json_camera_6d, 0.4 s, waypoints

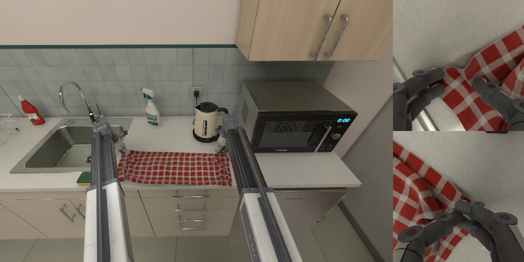R 145 120 984, -5 69 72, 81 -39 43, 0, tips 0 -3 143, 12 4 145, -12 4 145. L -411 126 1018, 13 55 82, 82 40 -40, 36, tips 0 27 146, 12 -26 147, -12 -25 147. Camera 763, 0 -77 -63
{"right": {"position": [0.145, 0.120, 0.984], "rotation": [-0.578, -0.613, 0.539, 0.814, -0.391, 0.428], "gripper": 0.000, "thumb": [0.000, -0.003, 0.143], "index": [0.012, 0.004, 0.145], "middle": [-0.012, 0.004, 0.145]}, "left": {"position": [-0.411, 0.126, 1.018], "rotation": [0.551, -0.732, 0.402, 0.824, 0.402, -0.398], "gripper": 0.036, "thumb": [0.000, 0.027, 0.146], "index": [0.012, -0.026, 0.147], "middle": [-0.012, -0.025, 0.147]}}

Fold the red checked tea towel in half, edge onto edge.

{"right": {"position": [0.146, 0.121, 0.984], "rotation": [-0.525, -0.635, 0.566, 0.851, -0.365, 0.378], "gripper": 0.018, "thumb": [0.000, -0.023, 0.145], "index": [0.012, 0.022, 0.147], "middle": [-0.012, 0.024, 0.147]}, "left": {"position": [-0.410, 0.123, 1.016], "rotation": [0.549, -0.733, 0.402, 0.825, 0.398, -0.401], "gripper": 0.055, "thumb": [0.000, 0.037, 0.145], "index": [0.012, -0.034, 0.147], "middle": [-0.012, -0.037, 0.146]}}
